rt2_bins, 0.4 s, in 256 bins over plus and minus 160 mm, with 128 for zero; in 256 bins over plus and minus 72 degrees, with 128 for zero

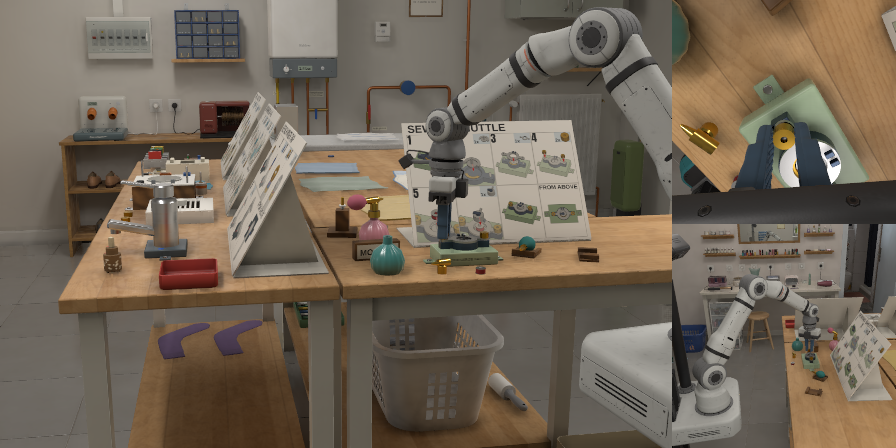R 568 264 65, 1 1 -100, 81 -59 0, 17. Base. Camera -945 974 460, 93 -29 -22, -30 -95 0

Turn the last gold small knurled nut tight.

0 128 128 128 128 128 123 181 128 128 128
